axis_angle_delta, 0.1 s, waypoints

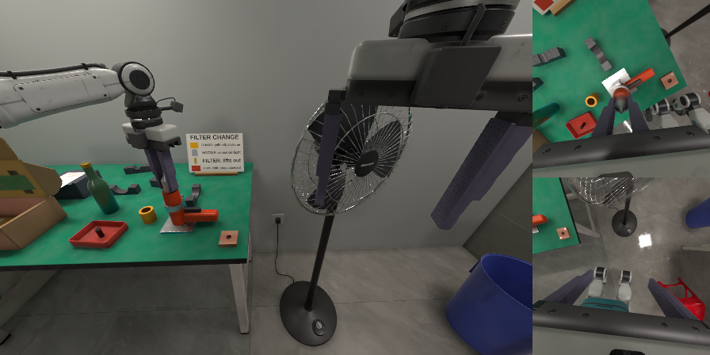R 369 -50 278, 0 0 -100, 0 -100 0, 128. L 466 422 152, 0 0 -100, -6 -100 0, 27. Base. Camera 155 28 421, 82 27 -51, 32 -95 0

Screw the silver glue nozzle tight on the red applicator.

right position: 0.0 0.0 0.0
left position: 0.1 0.0 0.1; rotation: 0.00 0.00 1.00 31.6; gripper: 3.8
base: 0.0 0.0 0.0
